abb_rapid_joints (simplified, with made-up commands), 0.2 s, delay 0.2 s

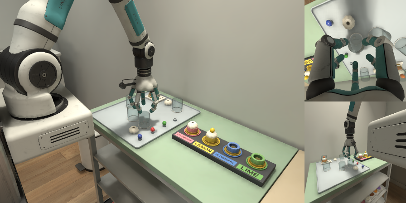R joints -15 28 122 0 30 -11, 485 113 105, 0 0 -100, 90 44 0, 66, tips 0 -41 146, 39 -13 147, 24 33 147, -24 33 147, -39 -12 146. Torso joints 725. Base. Camera -27 -618 581, 54 71 -45, 80 -60 0
MoveAbsJ [-14.8,28.0,121.6,-0.3,30.3,-11.1], v10, fine, tool0;
g_MoveTo 65.5;
Set_thumb [0.0,-40.8,146.4];
Set_index [39.1,-12.5,146.6];
Set_middle [23.8,32.8,146.5];
Set_ring [-24.1,33.1,146.5];
Set_little [-39.0,-12.2,146.2];
Set_torso [725.3];
Set_base [0.0,0.0,0.0];

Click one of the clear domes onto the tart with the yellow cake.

MoveAbsJ [-15.3,28.8,121.7,0.4,29.4,-11.1], v20, fine, tool0;
g_MoveTo 65.4;
Set_thumb [0.0,-41.2,146.5];
Set_index [39.2,-12.7,146.6];
Set_middle [23.8,32.9,146.5];
Set_ring [-23.7,32.9,146.5];
Set_little [-39.1,-12.4,146.1];
